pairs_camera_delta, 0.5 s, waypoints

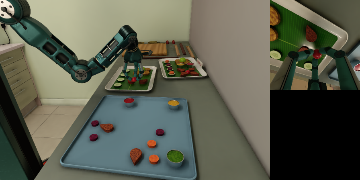R -2 -68 950, 6 89 45, -24 45 -86, 23, tips 0 -14 152, 20 11 152, -20 12 152. Base. Camera 427, -6 -89 -46

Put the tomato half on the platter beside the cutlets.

position x=+6 y=+6 z=+11 rotation rx=+0.3 ry=-2.0 rz=-1.6 grip=-15 thumb thumb_x=+0 thumb_y=+2 thumb_z=-1 index index_x=-5 index_y=-1 index_z=-2 middle middle_x=+5 middle_y=-2 middle_z=-2 | base forward=+0 left=+0 turn_left=+0.0
